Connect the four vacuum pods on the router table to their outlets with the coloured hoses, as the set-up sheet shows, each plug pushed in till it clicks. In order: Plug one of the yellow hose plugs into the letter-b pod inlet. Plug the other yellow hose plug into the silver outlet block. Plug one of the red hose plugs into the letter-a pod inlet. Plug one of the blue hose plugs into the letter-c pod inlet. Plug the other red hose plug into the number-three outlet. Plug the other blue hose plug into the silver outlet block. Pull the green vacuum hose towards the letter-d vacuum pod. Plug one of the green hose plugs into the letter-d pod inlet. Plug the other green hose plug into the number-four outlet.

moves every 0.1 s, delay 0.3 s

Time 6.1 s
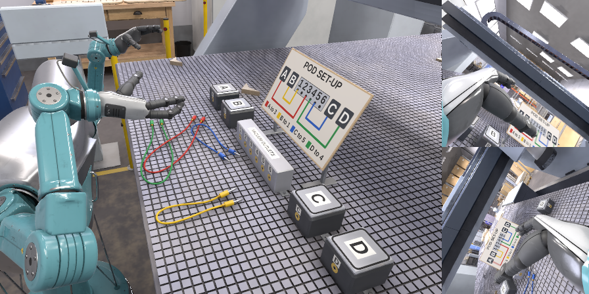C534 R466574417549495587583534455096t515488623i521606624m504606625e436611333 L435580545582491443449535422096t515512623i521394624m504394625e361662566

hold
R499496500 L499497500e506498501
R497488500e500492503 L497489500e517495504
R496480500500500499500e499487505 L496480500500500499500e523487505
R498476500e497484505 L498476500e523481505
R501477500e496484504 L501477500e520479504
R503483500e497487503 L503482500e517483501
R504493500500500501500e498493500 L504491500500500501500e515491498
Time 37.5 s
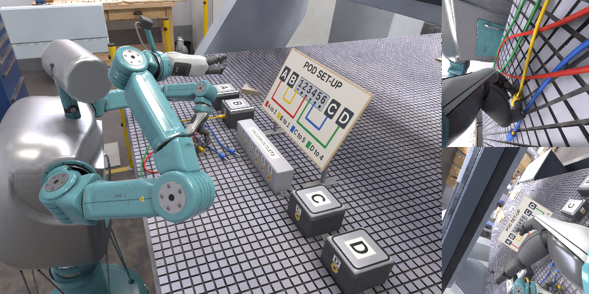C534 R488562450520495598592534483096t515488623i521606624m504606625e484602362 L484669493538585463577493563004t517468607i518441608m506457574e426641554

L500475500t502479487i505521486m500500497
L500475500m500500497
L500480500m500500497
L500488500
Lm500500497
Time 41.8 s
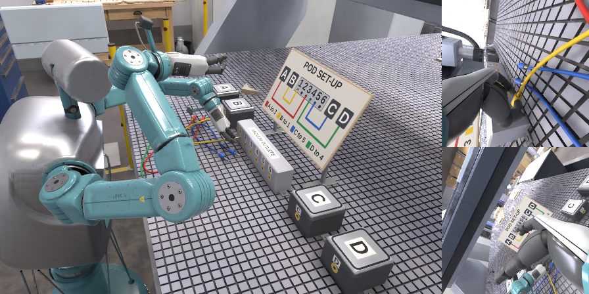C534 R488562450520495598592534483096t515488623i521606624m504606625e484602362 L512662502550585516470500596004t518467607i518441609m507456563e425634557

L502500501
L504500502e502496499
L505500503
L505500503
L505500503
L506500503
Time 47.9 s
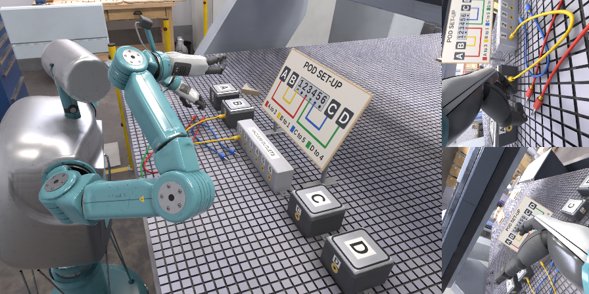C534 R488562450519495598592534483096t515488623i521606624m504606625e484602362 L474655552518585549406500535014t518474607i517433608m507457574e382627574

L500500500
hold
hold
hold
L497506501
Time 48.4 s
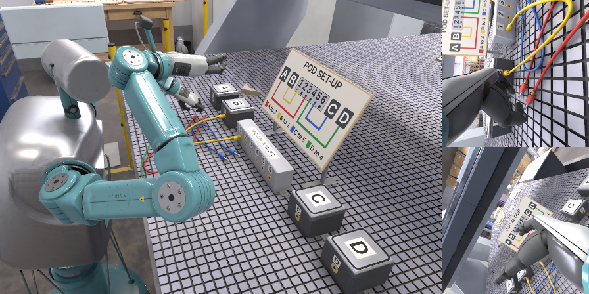C534 R488562450520495598592534483096t515488623i521606624m504606625e484602362 L472659554515585550404500530014t518474607i517433608m507457574e381627574

L494512503
L493516503
L495515502
L499513500
L501509500
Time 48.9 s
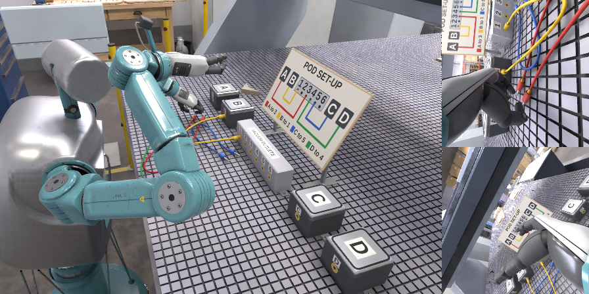C534 R488562450520495598592534483096t515488623i521606624m504606625e484602362 L471662555515585550404500530014t518474607i517433608m507457574e379628574

L502507499
L502506500
L502506500e502498500
L501505500
L500503500
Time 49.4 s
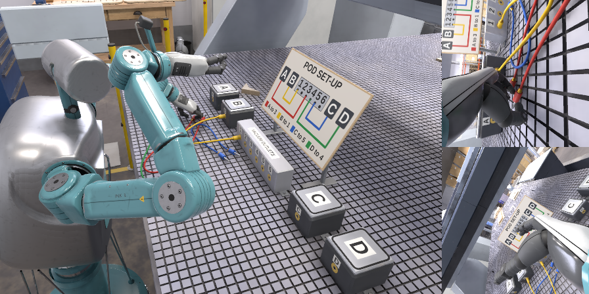C534 R488562450520495598592534483096t515488623i521606624m504606625e484602362 L471667555515585550405500530014t518474607i517433608m507457574e378629574

hold
Li500499500
hold
hold
L501500500t500498500i500502500
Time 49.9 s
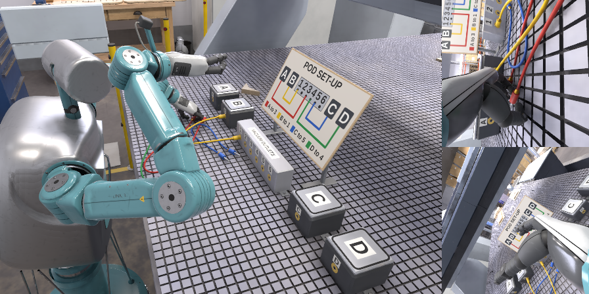C534 R488562450520495598592534483096t515488623i521606624m504606625e484602362 L471669555515585550405500530014t518474607i517433608m507457574e378629574

Lt500495500i501505500
L501500500
L501500500i501505500
L501500499i500505500
L501501499t500499500i500505500
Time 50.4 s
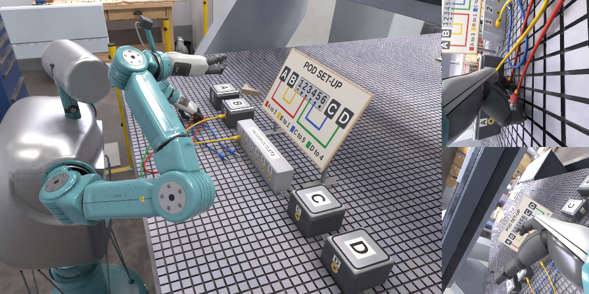C534 R488562450520495598592534483096t515488623i521606624m504606625e484602362 L471669555515585550405500530010t518471607i518435608m507457574e378629574

L501500500t500498500i500505500
L501499500t501498498i501503498
L500494500t501489494i502510494m500500497
L500488500t502485491i503513491
L500480500t501490495i502509495m500500497
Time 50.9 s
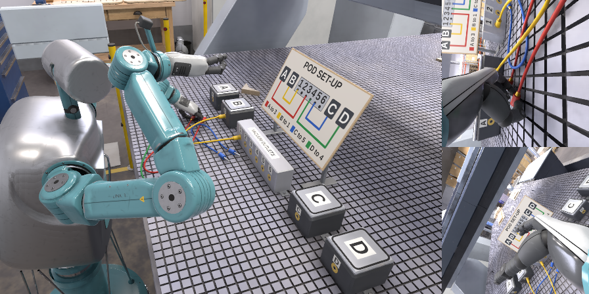C534 R488562450520495598592534483096t515488623i521606624m504606625e484602362 L472669554515585550404500530005t518469607i518441609m507457574e379629574

L500475500t501491496i502510495m500500497
L500475500m500500497
L500480500m500500497
L500488500500499501500
Lm500500497
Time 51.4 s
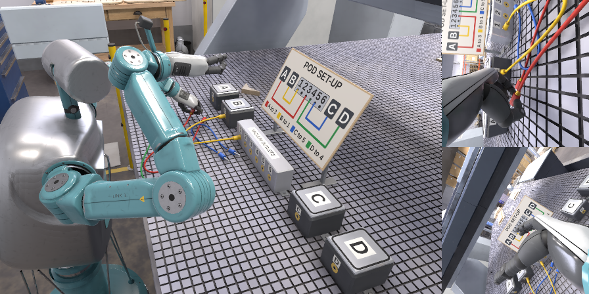C534 R488562450520495598592534483096t515488623i521606624m504606625e484602362 L472660554515585550405500530003t518467606i519441608m507457570e379627574

hold
Lm500500497
hold
L501499503500503500500
L501497509499509500500m500499499
L501497517498514500500
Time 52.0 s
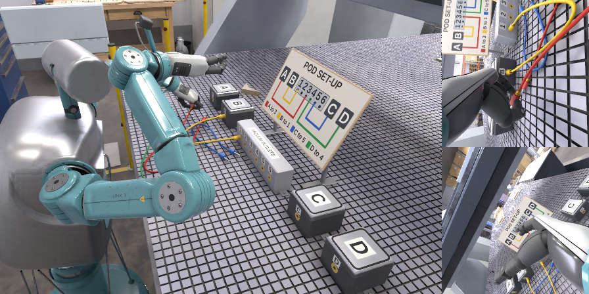C534 R488562450520495598592534483096t515488623i521606624m504606625e484602362 L472656554514585550404499529003t518467606i519441608m507457565e381626574

L500497523498519501500t500490495i502511494m500499499
L500499526499522501500t500488494i502513493
L501500527499523500500t501486493i503515491
L501502528498523500500t501484491i503517489
L501504528498523501500t502482490i504518488
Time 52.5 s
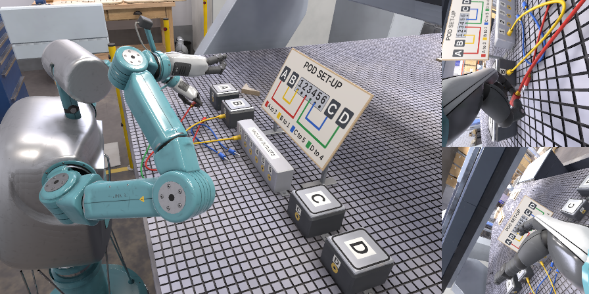C534 R488562450520495598592534483096t515488623i521606624m504606625e484602362 L473655560523586545411499546003t518467606i518441608m507456563e375626574

L503507526499523501500t502480488i504520486
L505509525499523501500
L507511523500523501500
L511512521500523502500
L512512516500520502500e539501497
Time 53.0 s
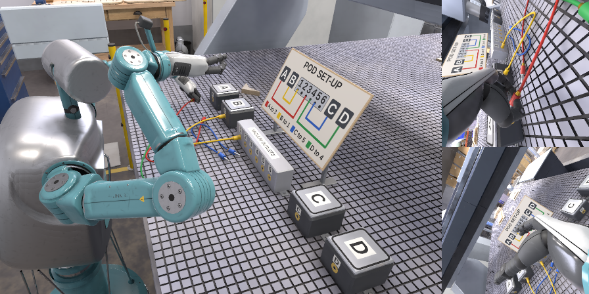C534 R488562450520495598592534483096t515488623i521606624m504606625e484602362 L474656574537588530438500578003t518466606i519442608m507455563e374626574

L511510509500514501500
L506505505500508500500t502482490i504519487
Lt501486493i503515491m500499499
L501501501t500490495i502512493m500499498
L501500500501500500500t500492496i502510494
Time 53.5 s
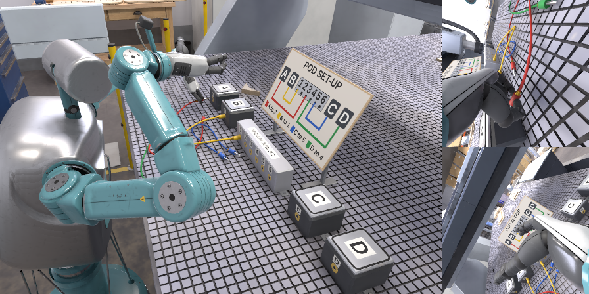C534 R488562450520495598592534483096t515488623i521606624m504606625e484602362 L479662582544589513470501595003t518466606i519442608m507455563e391628573

L500500500m500501500
Lm500500501
hold
hold
hold
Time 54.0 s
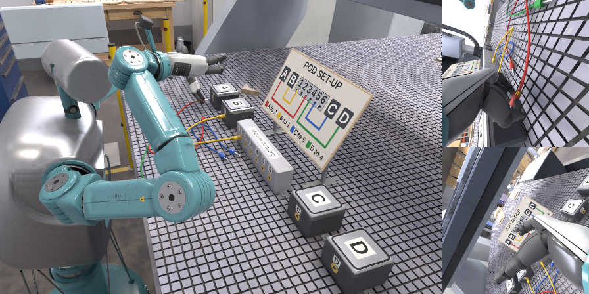C534 R488562450520495598592534483096t515488623i521606624m504606625e484602362 L480663583544589512473500596003t518466606i518441608m507455562e393629572

hold
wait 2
L502500501500501502500
L504500501499502504500
L505500501
L505500502
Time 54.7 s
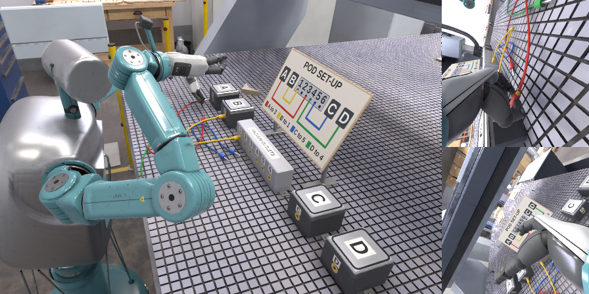C534 R488562450520495598592534483096t515488623i521606624m504606625e484602362 L480663583544589512473500596003t518466606i518442608m507454562e392629572

L505500502
L506500502
L506500502
L505500502
L504500502
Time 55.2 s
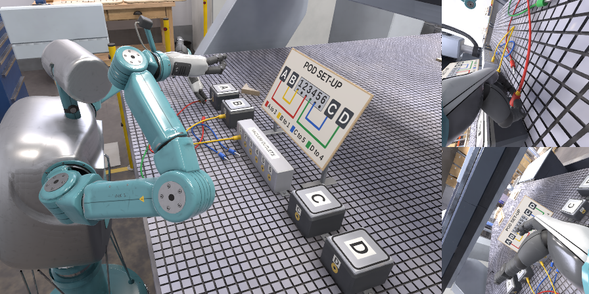C534 R488562450520495598592534483096t515488623i521606624m504606625e484602362 L482663584541591511474500597003t518466606i518442608m507454562e398628571

hold
L501500501
hold
hold
hold
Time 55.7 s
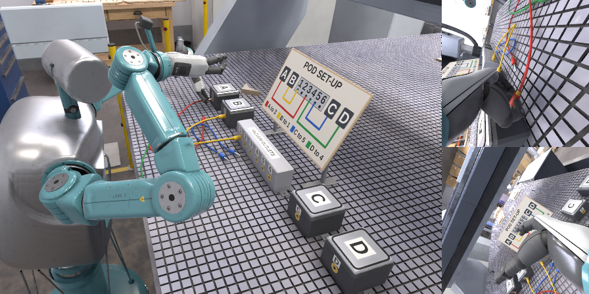C534 R488562450520495598592534483096t515488623i521606624m504606625e484602362 L485663584541590511474500597003t518466606i518441608m507454562e401628570

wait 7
L502500501
L503500501
L504500502i503512493
L505500502t501489495i503514491
L505500502t501487494i502516490
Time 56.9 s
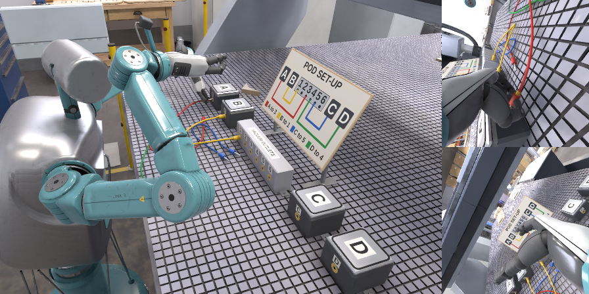C534 R488562450520495598592534483096t515488623i521606624m504606625e484602362 L485663584541591511474500597003t518466606i518441608m507454562e402628570

L505500501t501485493i501517489
L506501502t501483491i503519487
L505500502t501481490i504520486
L505500502
L505500503500500500500
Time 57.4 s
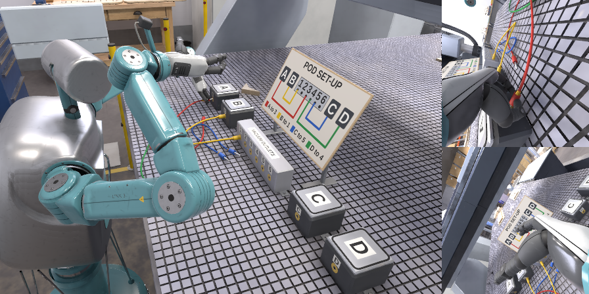C534 R488562450520495598592534483096t515488623i521606624m504606625e484602362 L487663585541590511474500597003t518466606i519442607m507454562e404628569

L506500503
L507500503
L507500503
L508500504
L508500503
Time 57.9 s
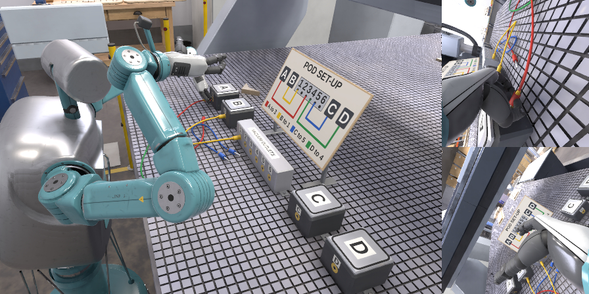C534 R488562450520495598592534483096t515488623i521606624m504606625e484602362 L488663585541591510475500597003t519466606i519442607m507454562e407627568

L507500503
L507500503
L507500503
L507500503
L508500504
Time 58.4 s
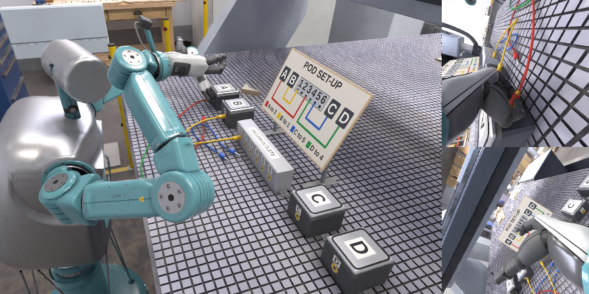C534 R488562450520495598592534483096t515488623i521606624m504606625e484602362 L490663586541591510475500597003t519466606i519441608m507454562e411627566

Lt501481489i504520487
hold
hold
hold
hold
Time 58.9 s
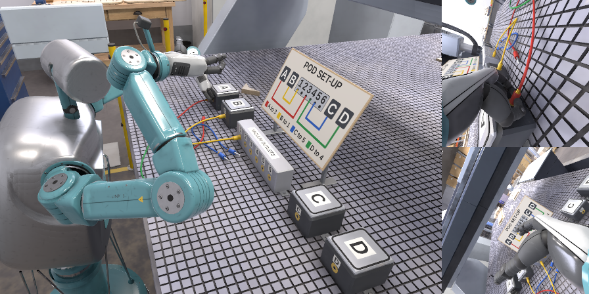C534 R488562449520495598593534483096t515488623i521606624m504606625e484602362 L491663586541591510475500597002t520465605i519441608m507454562e414626565

L504500502
L501500501
L499500500
L497500499
L497500499
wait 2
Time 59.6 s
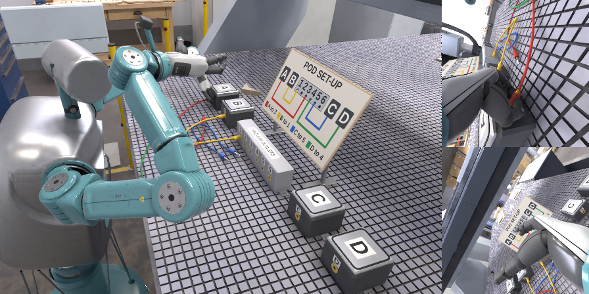C534 R488562450520495598592534483096t515488623i521606624m504606625e484602362 L490663586541590511475500597002t519465605i518441608m507454562e411627566

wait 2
R499500500
R498502502500498501500
R495504506499496502500e499499500
R491508510499493504500e499499499
R486511514498490506500e499500500
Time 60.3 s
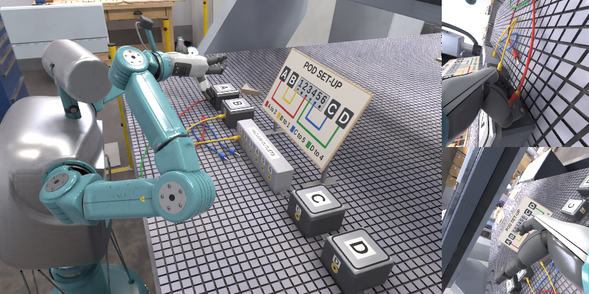C534 R488562450519495598592534483096t515488623i521606624m504606625e484602362 L490663586541591511474500597002t518465605i518441608m507454562e410627566

R482514516498487508500e500501499
R478516518498484510500e501501500
R473517519499482513500e501501499
R469519519499480517500e500501498
R465518518499479520500e500501498
